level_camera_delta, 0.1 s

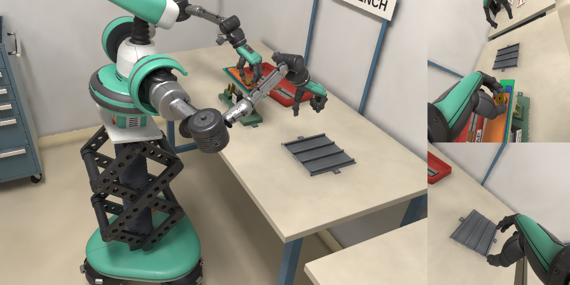R 327 676 1138, 1 100 0, 91 -1 40, 65, tips 15 6 125, 24 86 126, 6 87 125, -10 40 66, -21 39 59. L 155 708 1416, 0 100 0, -86 0 51, 23, tips 15 -27 124, 24 -65 125, 6 -65 125, -10 -40 66, -22 -39 60. Base. Camera 1750, 1 58 81, 100 -2 0

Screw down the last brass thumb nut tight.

R500500500500500500501t500499500i500500500m500500500r500500500l500500499 L500499500500515500499t500501500i500504500m501499500r500500500l500500500 B500500500
